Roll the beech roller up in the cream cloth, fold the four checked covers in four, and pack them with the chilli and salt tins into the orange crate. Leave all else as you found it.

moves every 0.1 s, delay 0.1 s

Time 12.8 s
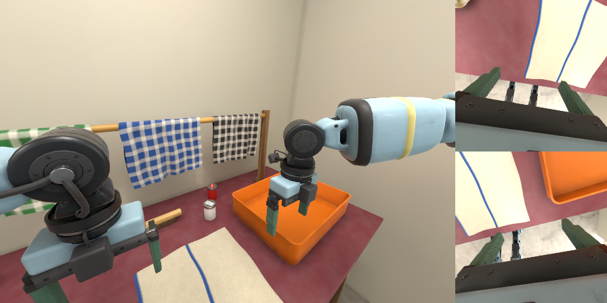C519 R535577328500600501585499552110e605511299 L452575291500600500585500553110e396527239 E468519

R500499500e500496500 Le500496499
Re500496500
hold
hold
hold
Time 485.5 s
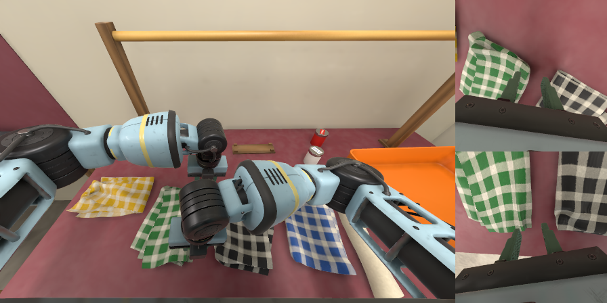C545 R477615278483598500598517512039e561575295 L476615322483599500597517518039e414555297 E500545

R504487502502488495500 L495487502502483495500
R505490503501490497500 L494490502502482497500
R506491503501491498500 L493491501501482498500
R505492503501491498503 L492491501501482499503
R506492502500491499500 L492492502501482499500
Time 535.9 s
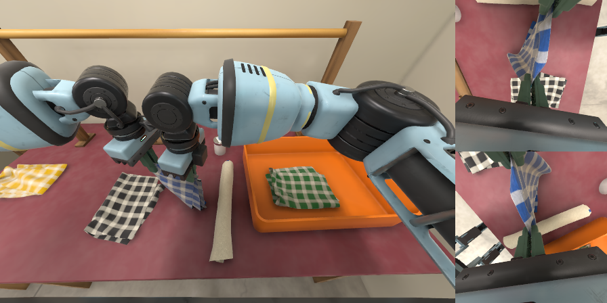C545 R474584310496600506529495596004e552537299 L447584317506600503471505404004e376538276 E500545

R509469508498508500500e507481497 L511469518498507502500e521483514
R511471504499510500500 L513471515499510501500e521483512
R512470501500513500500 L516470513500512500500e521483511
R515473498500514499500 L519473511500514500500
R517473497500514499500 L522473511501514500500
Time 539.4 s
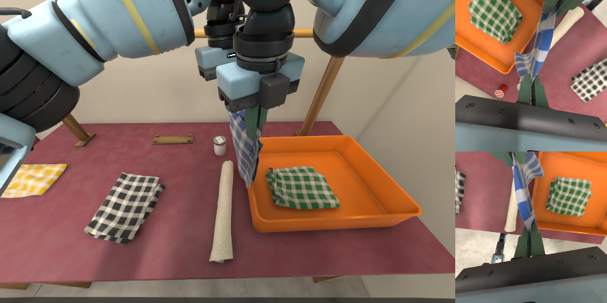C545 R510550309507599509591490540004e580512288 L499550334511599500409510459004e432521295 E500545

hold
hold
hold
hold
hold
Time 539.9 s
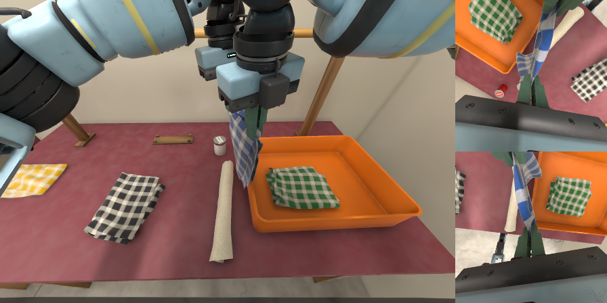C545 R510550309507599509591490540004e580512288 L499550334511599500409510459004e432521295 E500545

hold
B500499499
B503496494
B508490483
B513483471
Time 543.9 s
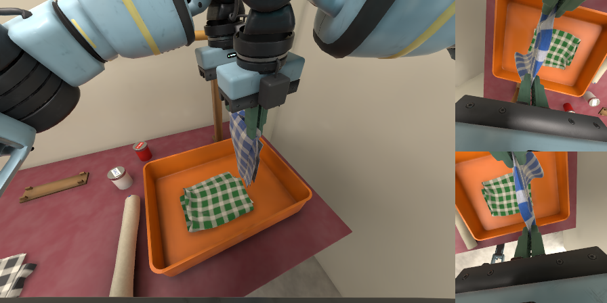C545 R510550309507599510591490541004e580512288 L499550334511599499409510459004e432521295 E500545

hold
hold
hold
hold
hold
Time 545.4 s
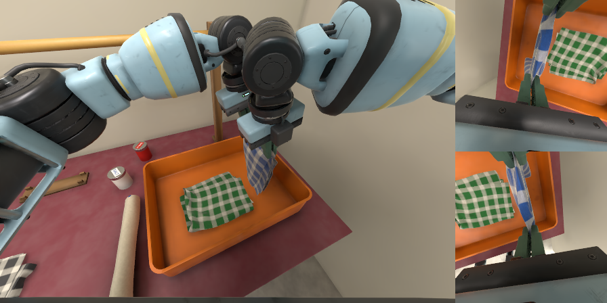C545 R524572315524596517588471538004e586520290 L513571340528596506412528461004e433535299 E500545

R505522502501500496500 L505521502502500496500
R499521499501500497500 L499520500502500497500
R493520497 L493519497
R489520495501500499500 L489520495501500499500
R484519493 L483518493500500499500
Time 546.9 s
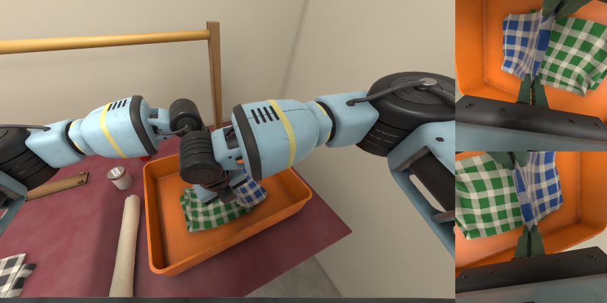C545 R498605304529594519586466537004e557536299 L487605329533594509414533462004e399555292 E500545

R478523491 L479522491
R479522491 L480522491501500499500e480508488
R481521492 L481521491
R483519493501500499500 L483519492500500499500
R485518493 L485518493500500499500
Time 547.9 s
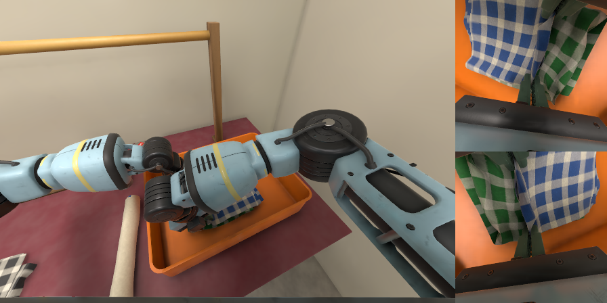C545 R483624298532593519585463537004e538548297 L472624322535593511415537462004e384563282 E500545

L500501500
R500500500
hold
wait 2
R499500500500500500522 L499500500500500500522
R498500499 L498501499
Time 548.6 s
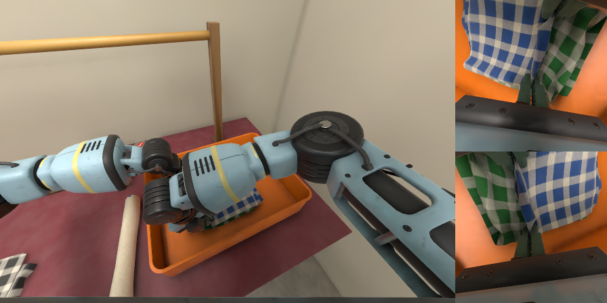C545 R482625297532593520585463536004e537549296 L471624322535593511415537462004e384564282 E500545

R496501498 L496501498
R494500497 L494500497
R493499497499500502500 L493499497499500501500
R492499497498500504500 L492499497498500503500
R491499496498500504500 L491498497498501504500
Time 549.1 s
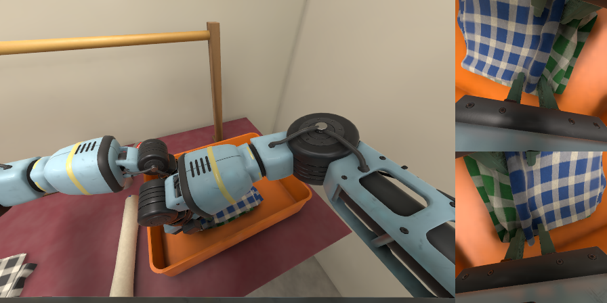C545 R479625296529594519586466537026e535550296 L468624321534594509414535462026e382563280 E500545

R490498495498500504500 L490498496498501505500
R489497495498500505500 L489497495498500506500
R489495496497500506500 L489496495498500506500
R491492496497500507500 L491492496497500506500
R493487496497500507500 L492487497497500507500
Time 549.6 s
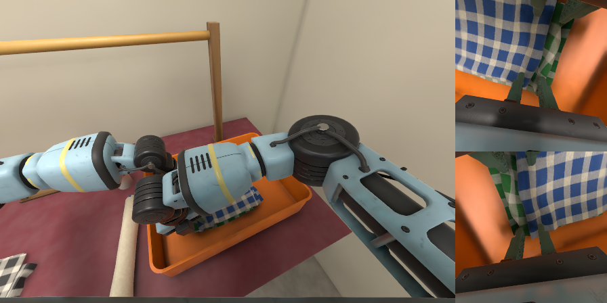C545 R474623294521597515589475538026e535550296 L463622318525597506411525461026e381561280 E500545

R496479498497500507500 L495479499497500508500
R498471499497500508500e516485504 L498471500497500508500e511479511
R500465500497500507500 L500465501497500508500e512475511
R501463500497500506500 L501464500497500507500
R501476500498500504500 L501476500
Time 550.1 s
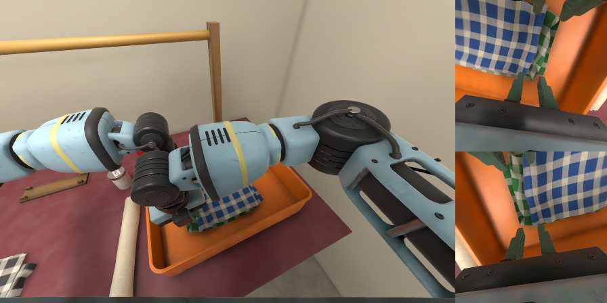C545 R472606293507599509591490539026e544543298 L461606318510599500409509460026e386549285 E500545

L500492500499500501500
hold
hold
R502495498499497501503 L499495499499497501503
R505490496499493503507 L497490497498493503507
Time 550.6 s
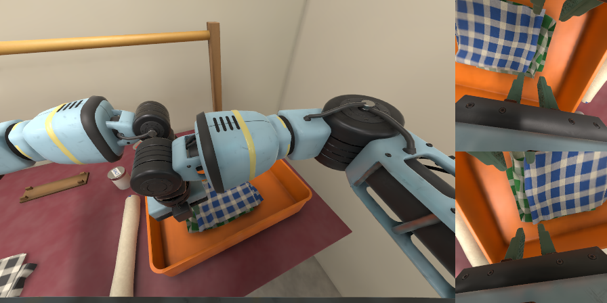C545 R473604293505600508591492540026e546542298 L461604318509600499409508460026e387548286 E500545

R507486494498490504500 L495486495497490505500
R507486493498487505503 L494486493497488505503
R504489494499486504500 L493490492498486503500
R502494495500485502503 L493495490499485501500
R500497496501485500500 L492498489501485500500
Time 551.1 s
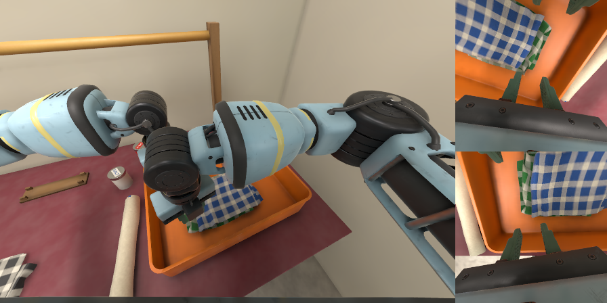C545 R475598290496600506581499559039e553541299 L458597314504600496420500441036e387545285 E500545

R501499497501485499500 L493498489501485499505
R501499497502485499500 L493499489501485499500
R501499497502485500505 L492499488501485499500
R500498498501485500500 L492499486501485499500
R500499498501486499500e500496500 L491499486502485499505e487497488
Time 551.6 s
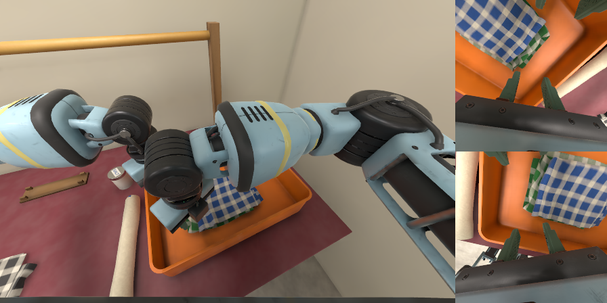C545 R476597288495600508561497579044e554541299 L454597308506600499440503420041e380544281 E500545

R500499498502486499500 L491499485502485500500e487494488
R499499497502485500505 L491499484501485500500e489497489
R498499498501485500500 L490499483501485499500
R498500498501485499500 L489500482501485499505
R498499498502485499500 L489499481501485499500
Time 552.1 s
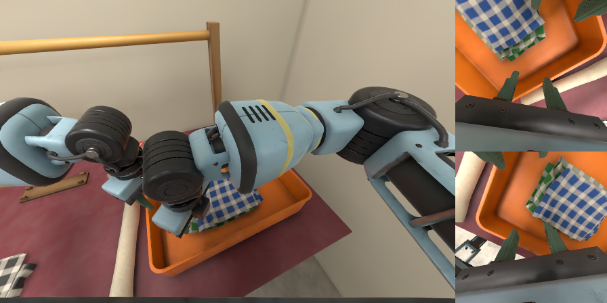C545 R475596287494599509534494594049e553540299 L449596298507600505467507406051e372543272 E500545

R498500498502486500503 L490499481501485499500
R498500499501489500500 L492499485501488499500
R498500500501492500500 L494500489501492500500
hold
R499500500500499500500 L499500498
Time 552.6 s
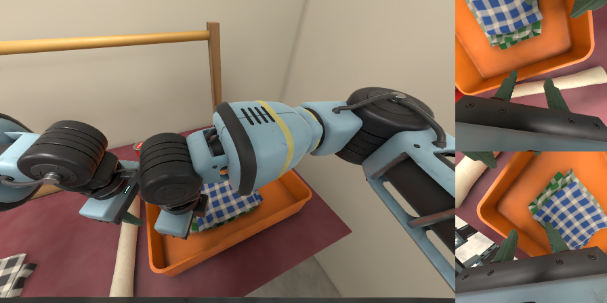C545 R474596287492599510517491598052e553540299 L445596291507599508485509401051e367544267 E500545

L500500500
hold
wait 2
B500501501
B499504502
B497507504
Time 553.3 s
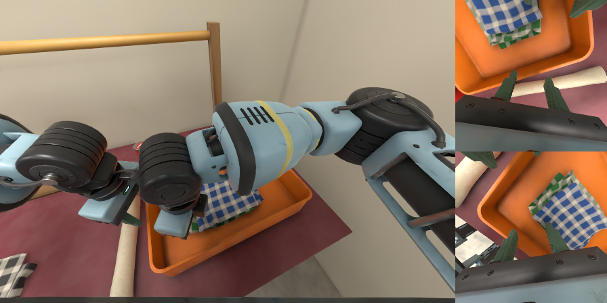C545 R474596286492599510516491598052e553540299 L445596291506599508485509402051e367544267 E500545

B495511507
R500500499 B494515510
B493519512
B492522514
B490525517
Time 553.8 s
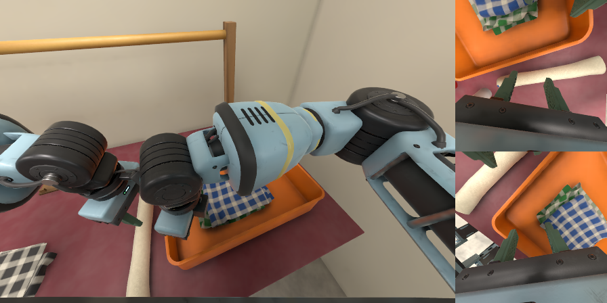C545 R474596286492599510516491598052e554540299 L445596291506599508485509402051e368544268 E500545

B489528519
R499500499 B488530520
B487532521
B486534522
B486536523
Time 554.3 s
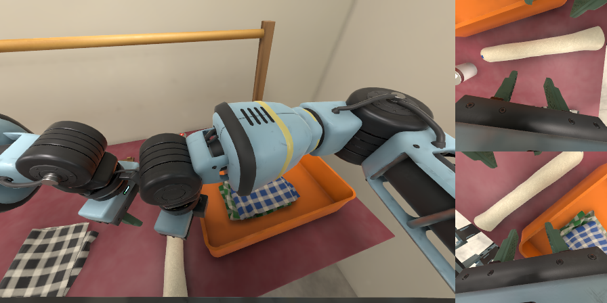C545 R474596286492599510516492598052e555540299 L445596291507599508485509402051e369544268 E500545

B486537524
B485538525
B484539526
B484539526
B485538525
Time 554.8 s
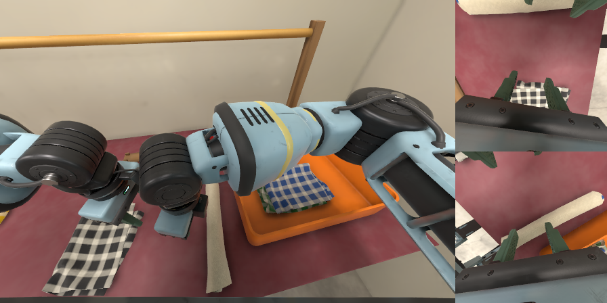C545 R474596286492599510516492598052e556540299 L445596291507599508485509402051e370544269 E500545

L500500500 B486537524
B486536523
B486534523
B487533522
B488531520
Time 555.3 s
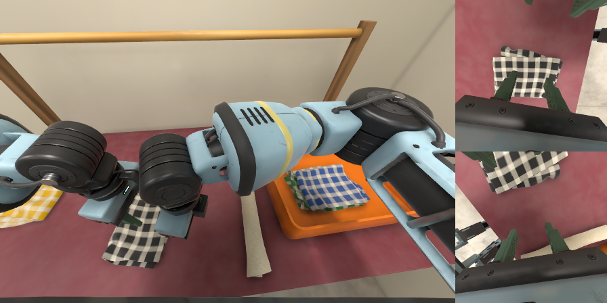C545 R474596286493599510516491598052e556540299 L445596291507599508485509402051e370544268 E500545

B489528518
B490525517
B491522515
B493519512
B494516510
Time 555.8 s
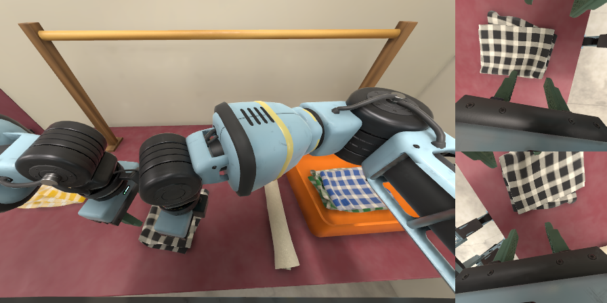C545 R474596286493599510516491598052e555540299 L445596291507599508485509402051e369544268 E500545

B495512508
B497508506
B499504503
hold
hold
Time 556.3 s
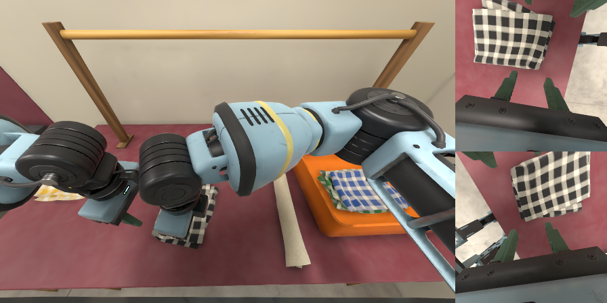C545 R474596286493599510516491598052e553540299 L445596291507599508485509402051e367544267 E500545

hold
hold
hold
hold
hold
R499512499 L499512499500500500503
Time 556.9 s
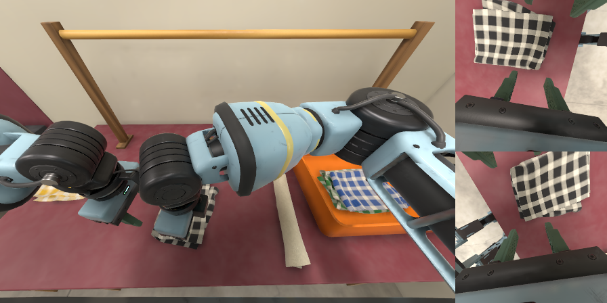C545 R474596286492599510516491598052e553540299 L445596291507599508485509402051e367544267 E500545

R497525498500500499503 L498525498
R495535497 L498536497
R494540497 L497540497499501500500
R495540497500500499500 L497540497
R496536498500500499504 L498536497500500501504e501514500
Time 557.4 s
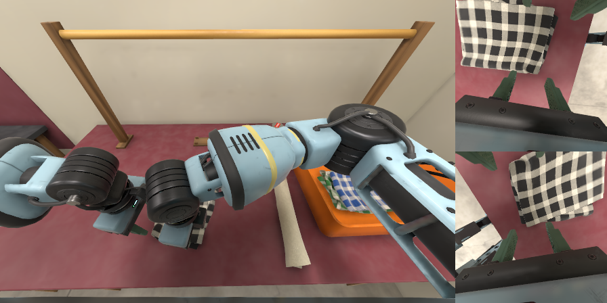C545 R472610285494599510516491598055e550548299 L444610290506600507485508402054e366551266 E500545

R497530498500500499500 L499531497500500501500e502509502
R499526499 L499526499e502510501
R499521499 L499521499
R499517500500501500500 L500517499500501500500
R500513500e497504499 L500513500
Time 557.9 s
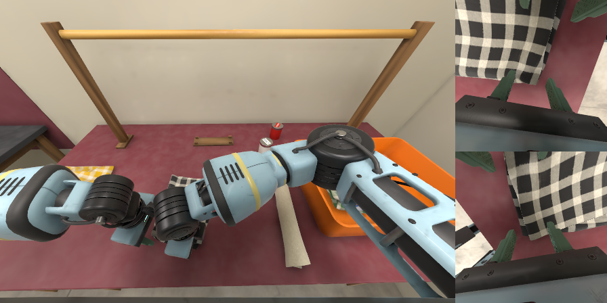C545 R471626285495599510516491598059e546557298 L443626289505600507484507402058e367557266 E500545

R500509500 L500509500
R500506500 L500506500
R500505500 L500505500
R500503500 L500503500
hold
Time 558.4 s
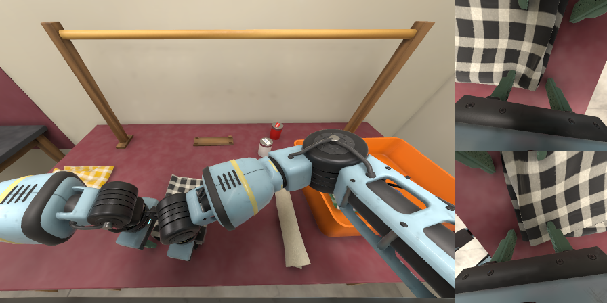C545 R471631285496599510517491598059e546559298 L443631289505600507483508402058e368560266 E500545

L500501500
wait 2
R500502502 L500502502
R501503504500500500493 L501502504500500500494
R501502506501500500500 L501502505
R501502508502500499492 L501502507502500499486
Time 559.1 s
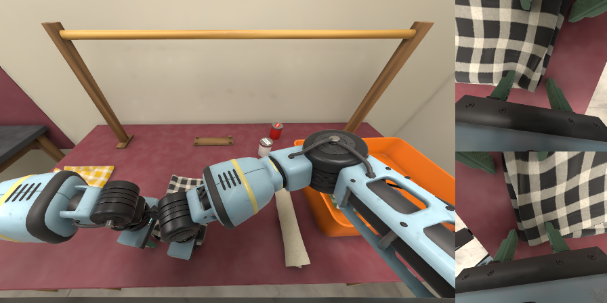C545 R471631285495600509517492598052e546559298 L443631290505600506483507402053e368560267 E500545

R501502507 L501502506
R501502507502500500492 L501502507503499499491
R501502508503500500500 L501502507503499499500
R502502507503500500493 L501502507503500499493
R502502507503501499500 L501502508504500499500
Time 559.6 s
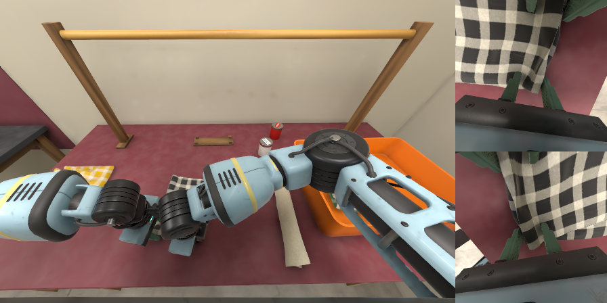C545 R471631288496599512516489598032e546558298 L443631292506599509484510402030e368560267 E500545

R501502507504501499492 L501502507504500499493
R501502508505500499500 L501502508505500499500
R501502506504500500492 L501502506505500499492
R501502506504500500500 L501502507505500499500
R502502504503500499491 L501502507504500499491
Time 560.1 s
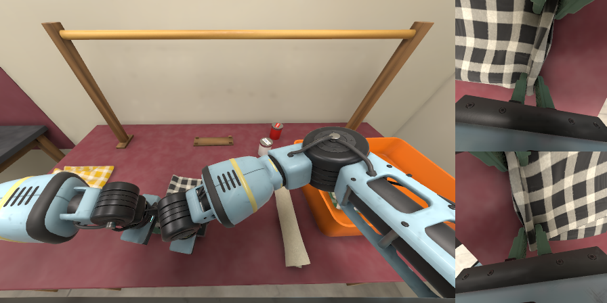C545 R471631290497598518517483597017e545557298 L444631294506599515484516403017e368561267 E500545

R501502504502500499491 L501501506503500499491
R501502502 L500501503501500499494
R501501501 L500501501500500500494
R501501501 L500500501500500500494
R501500501 L500500501500500500494
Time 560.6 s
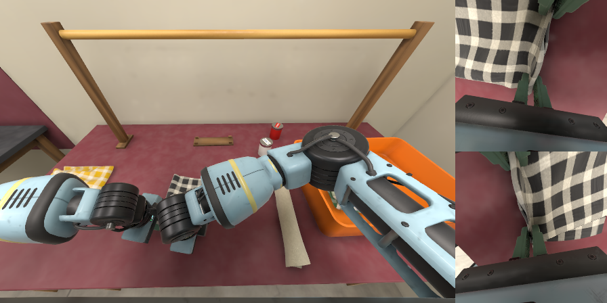C545 R472631291497598521517480597008e545557298 L444631295507598517484518403010e368561266 E500545

L500500500500500500495
R500500500500500500495 L500500500
hold
R500501500
L499500500500500500490
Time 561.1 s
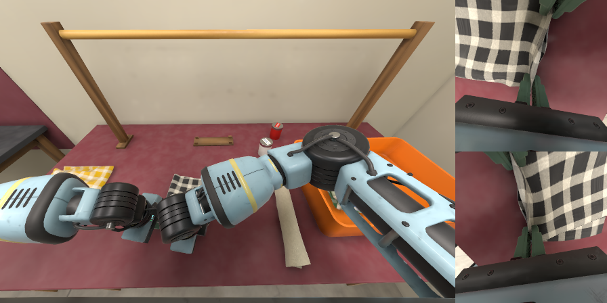C545 R472631291497598521517480597005e545557298 L444631295507598518484519403006e368561266 E500545

hold
hold
hold
R501495501499500500500 L500495501
R501489503498500500500 L500489503498500501500
